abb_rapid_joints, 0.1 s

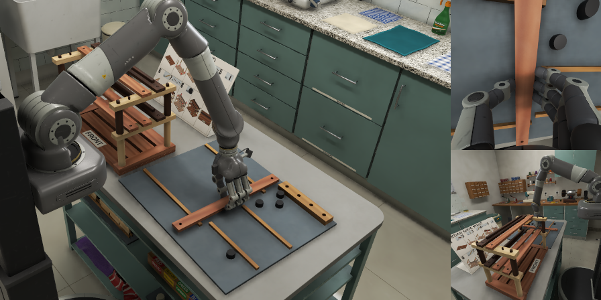R joints -1 54 -16 105 5 24 69, 563 -151 38, -1 -16 -99, -6 -99 16, 33, tips 0 -31 176, 30 25 178, 0 25 178, -30 25 178. Torso joints 874. Base. Camera -329 -988 1131, 57 57 -59, 74 -67 8
MoveAbsJ [-1.1,54.2,-15.8,105.4,4.7,24.0,68.9], vmax, fine, tool0;
g_MoveTo 33.1;
Set_thumb [0.0,-31.3,175.5];
Set_index [30.3,24.8,177.8];
Set_middle [0.0,25.2,177.7];
Set_ring [-30.3,25.2,177.8];
Set_torso [873.6];
Set_base [0.0,0.0,0.0];

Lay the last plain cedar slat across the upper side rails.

MoveAbsJ [-1.4,53.3,-16.1,105.9,4.5,24.6,68.7], vmax, fine, tool0;
g_MoveTo 18.1;
Set_thumb [0.0,-9.9,168.6];
Set_index [30.3,13.2,174.9];
Set_middle [0.0,14.4,174.9];
Set_ring [-30.3,14.6,174.7];
